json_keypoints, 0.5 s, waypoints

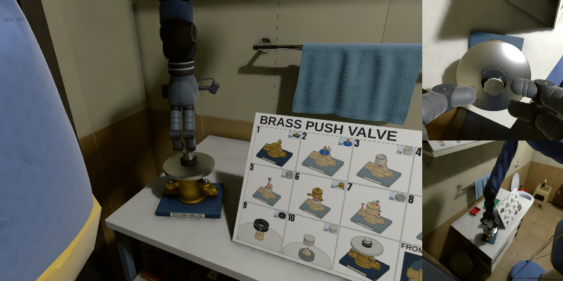R 629 22 980, 0 0 -100, -94 -34 0, 39, tips 0 -32 159, 15 30 160, -15 30 160. Camera 69 -281 1276, 84 36 -42, 37 -93 -4
{"arm": {"points": [629.9, 22.2, 1099.7, 657.4, 32.2, 979.6, 601.5, 12.0, 979.8], "thumb": [0.0, -31.6, 159.1], "index": [15.2, 30.3, 160.1], "middle": [-15.2, 30.3, 160.1]}}

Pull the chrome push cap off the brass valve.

{"arm": {"points": [629.5, 22.6, 1066.2, 656.9, 32.6, 946.1, 601.0, 12.5, 946.4], "thumb": [0.0, -31.7, 159.1], "index": [15.2, 30.0, 160.0], "middle": [-15.2, 30.0, 160.0]}}
